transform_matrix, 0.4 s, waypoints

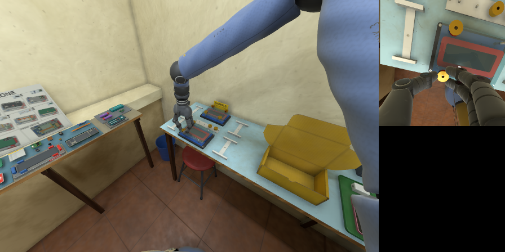R 717 118 66, 0 0 -100, -35 -94 0, 16, tips 0 -20 177, 15 17 177, -15 19 178. Base. Camera 142 8 581, 76 9 -65, 12 -99 0
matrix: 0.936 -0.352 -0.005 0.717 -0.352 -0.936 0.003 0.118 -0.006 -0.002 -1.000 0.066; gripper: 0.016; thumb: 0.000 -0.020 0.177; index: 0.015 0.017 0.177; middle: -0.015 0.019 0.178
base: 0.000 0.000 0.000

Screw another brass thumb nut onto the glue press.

matrix: 0.366 -0.931 -0.005 0.716 -0.931 -0.366 0.001 0.118 -0.003 0.004 -1.000 0.066; gripper: 0.001; thumb: 0.000 -0.011 0.173; index: 0.015 0.013 0.176; middle: -0.015 0.011 0.176
